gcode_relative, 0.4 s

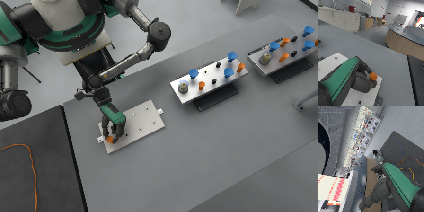R 424 -485 493, 95 -30 10, -26 -91 -32, 96, tips 15 -12 123, 21 106 124, 4 106 125, -13 107 122, -28 104 102. L 580 -86 37, 46 -59 -66, -79 -62 0, 6, tips 15 -31 125, 15 -62 126, 7 -44 74, -10 -40 66, -21 -39 59. Base. Camera 850 22 665, -41 17 -90, 53 85 -8

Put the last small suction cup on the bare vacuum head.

T2 G91 G1 X-0.3 Y0.2 Z16.6 A0.0 B0.0 C0.0 S0.0
T2 M100 (thumb) 0.3 -11.7 -3.4
T2 M100 (index) 1.4 11.8 -3.9
T2 M100 (middle) 0.1 -0.6 -5.2
T2 M100 (ring) 0.0 0.0 -4.1
T2 M100 (little) 1.5 -0.1 -3.8
